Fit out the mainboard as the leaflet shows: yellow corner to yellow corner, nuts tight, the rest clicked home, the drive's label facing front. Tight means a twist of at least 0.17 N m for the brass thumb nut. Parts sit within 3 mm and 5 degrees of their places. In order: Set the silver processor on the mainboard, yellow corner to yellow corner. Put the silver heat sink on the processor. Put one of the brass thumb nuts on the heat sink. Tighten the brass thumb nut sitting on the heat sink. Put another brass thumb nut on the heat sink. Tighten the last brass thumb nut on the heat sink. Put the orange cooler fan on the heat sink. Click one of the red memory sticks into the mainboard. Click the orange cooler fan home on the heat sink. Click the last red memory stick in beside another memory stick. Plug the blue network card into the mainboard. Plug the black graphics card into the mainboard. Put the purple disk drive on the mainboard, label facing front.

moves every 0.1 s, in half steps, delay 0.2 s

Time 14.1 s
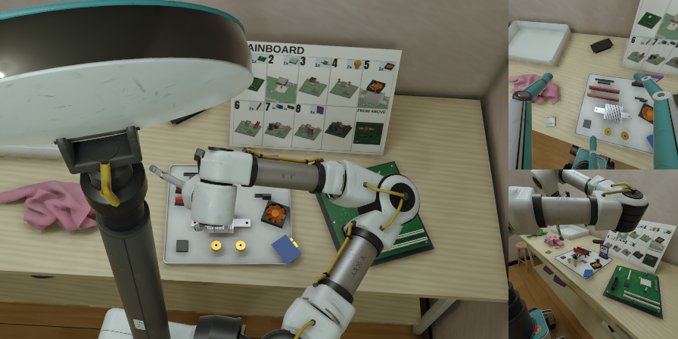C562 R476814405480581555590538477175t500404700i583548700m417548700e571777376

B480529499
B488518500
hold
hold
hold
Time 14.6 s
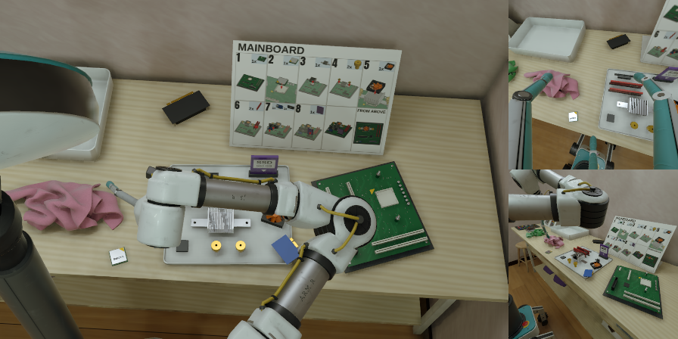C562 R452814395481581555590537476175t500404700i583548700m417548700e553777365

hold
hold
hold
R490500498498504502500t500503500i497498500m503498500 B500500500
R490504498495508505500t500509500i492496500m508496500
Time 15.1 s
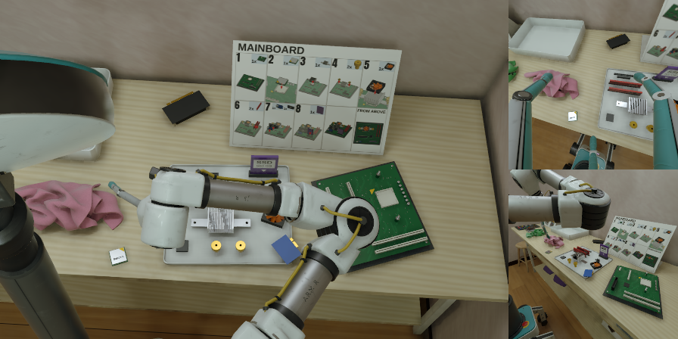C562 R454814395480581555589538476175t500404700i583548700m417548700e553777365

R489510495492516508500t500512500i490494500m510494500
R487514495489524514500t500511500i490494500m510494500
R483520494486532517500t500511500i490494500m509494500
R481522494484536519500t500511500i490495500m510495500
R479524491481540520500t500511500i490495500m510495500
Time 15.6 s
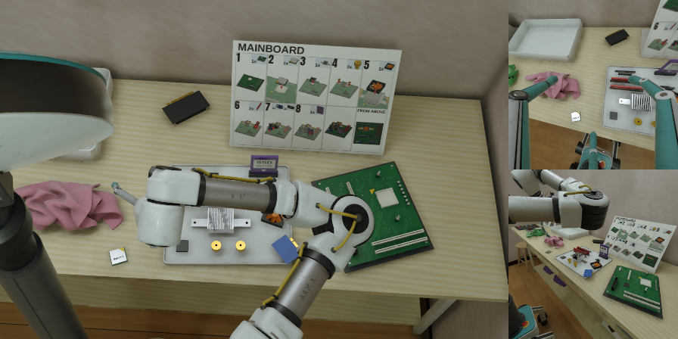C562 R453815394481582553586541469154t500417700i572542700m428542700e551778366

R479524491479540520500t500511500i490494500m510495500e481510510
R477526491479542520500t500511500i491494500m509494500e486496509
R477526493481544520500t500511500i490494500m510494500e486498509
R477530493481548520500t500511500i490494500m510494500
R477534493479550520500t500511500i490494500m510494500
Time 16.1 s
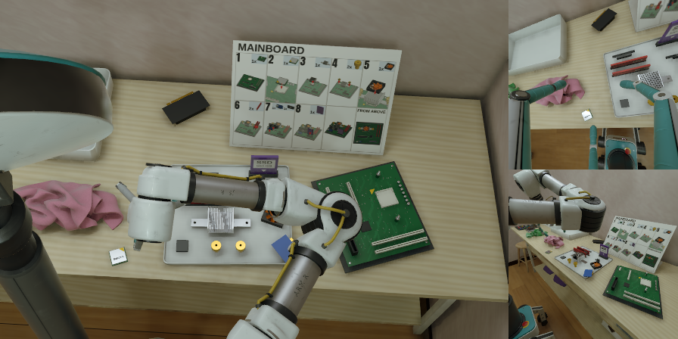C562 R449820393482586547568545442118t500435700i556533700m443533700e546781369

R475536490479552520500t500511500i490494500m510494500e479528512
R475538490479552520500t500512500i490494500m510494500e482510508
R474538490481554520500t500512491i490494490m510494491e482508508
R474540490479556520500t500512480i489494480m510494481
R473540492479556520500t500511473i491495473m510495473
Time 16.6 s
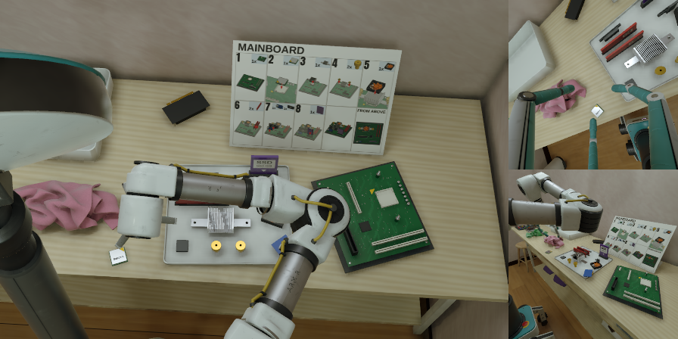C562 R445828391485590540537543418081t500453700i541523700m459524700e541784372

R475540492480556518500t500503499i497498499m504498498
R475540492480558516500t500500497i501501497m499500497e477516509
R474540490480558516500t500501498i499500498m500500498e480508508
R474540490480558514500t500506491i494497491m506497491e480512508
R474540490480558514500t500500496i500500496m500500496
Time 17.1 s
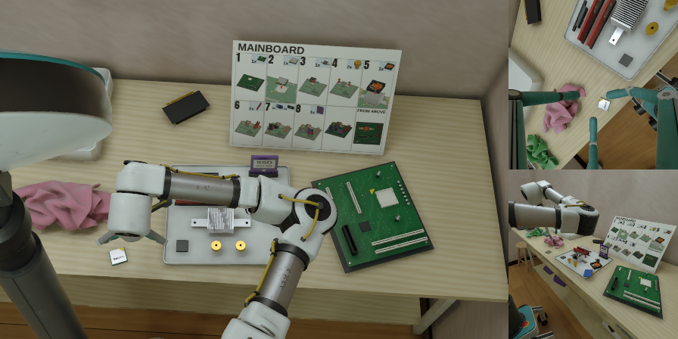C562 R441836389487594533497533405055t500466683i529517683m471517683e535789374

R474542490481558512500t500499500i501500500m500500499
R475540492481560512500t500502499i498498499m502498499
R475540492481560510500t500501500i500500499m500500499e475534503
R475540492482558508500t500503498i497498498m503498499e478512505
R475540492482556506500t500504498i495497498m505497498e476508507
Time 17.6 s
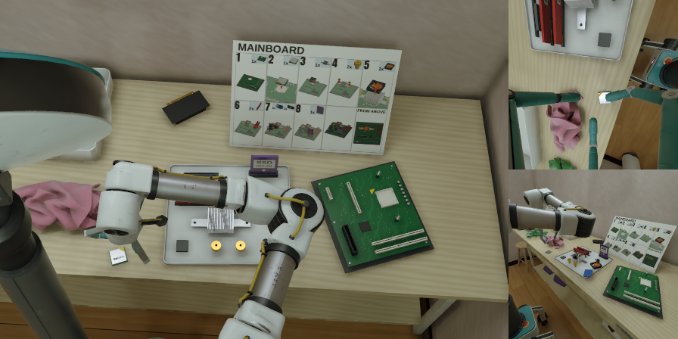C562 R436845387490596524456518412049t500469675i527515675m474515675e530794376

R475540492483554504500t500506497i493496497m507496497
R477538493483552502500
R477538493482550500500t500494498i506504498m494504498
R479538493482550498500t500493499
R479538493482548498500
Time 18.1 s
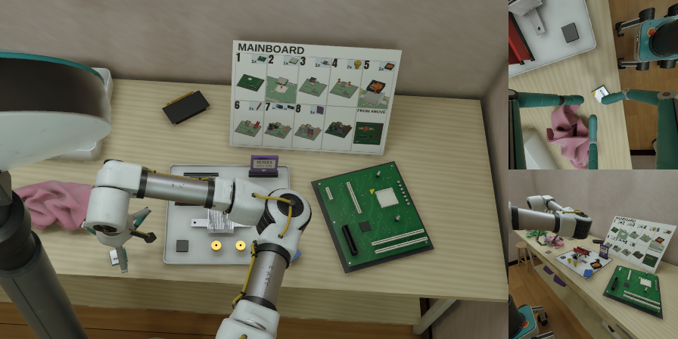C562 R432853385493598516427506431034t500475672i520511671m480511672e524798377

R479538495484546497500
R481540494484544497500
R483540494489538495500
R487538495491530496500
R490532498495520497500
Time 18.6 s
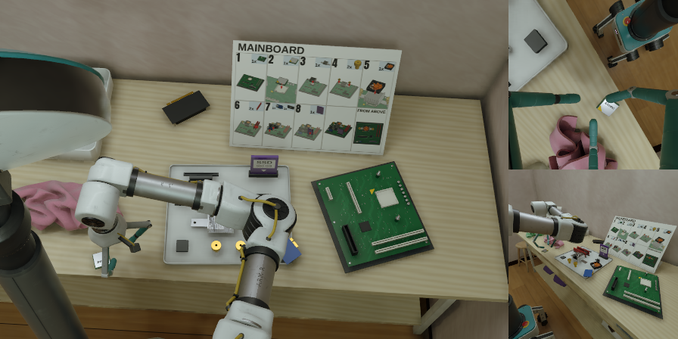C562 R428861384498600505408500462050t500469670i527516670m473516670e517805377

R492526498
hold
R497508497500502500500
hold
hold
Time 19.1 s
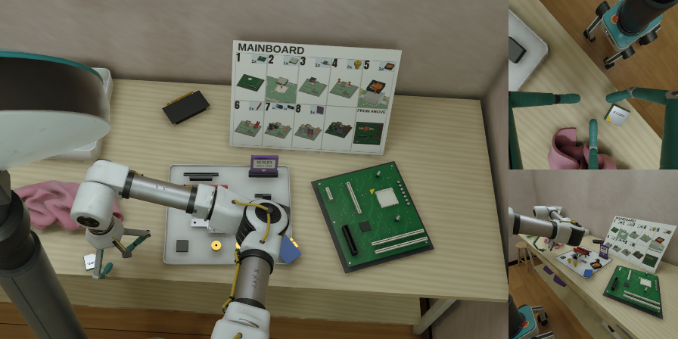C562 R427868383501600500403501475050t500469670i527516670m473516670e514809377

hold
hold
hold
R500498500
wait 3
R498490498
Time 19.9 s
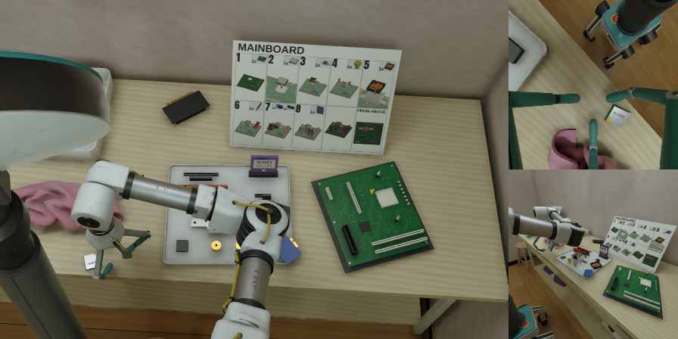C562 R427868383500600500403500476050t500469670i527516670m473516670e514809376

R498482498503500503500
R501466496509500506500
R501454494518500512500
R504440493528500521500
R505434489539500529500
R505432489548500533500
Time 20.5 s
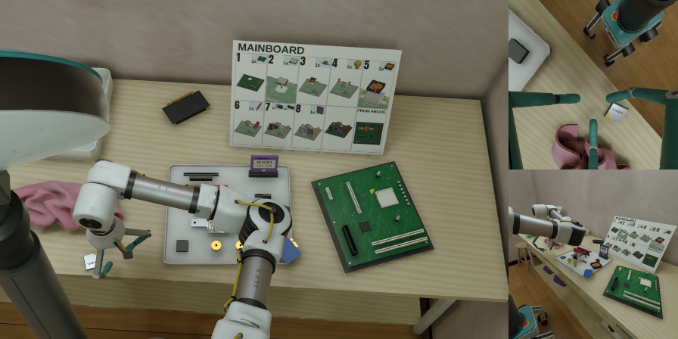C562 R427864383497600504403499476050t500469670i527516670m473516670e516808377

R505436487549500536500
R502446490543500530500
R502460492532500523500
R499476494519500515500
hold
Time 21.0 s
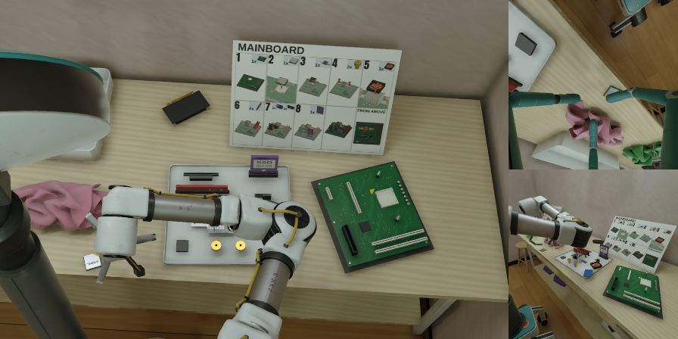C562 R427851383477591533405485473050t500469670i527516670m473516670e529805373

R498494498
hold
R498498500
hold
B502503500
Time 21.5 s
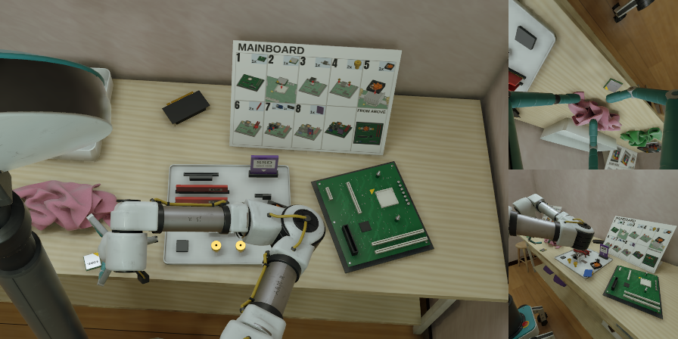C562 R427848383471587541406481472050t500469670i527516670m473516670e532805372

B507514500
B514528500
B519541500
B523548500
B524549500
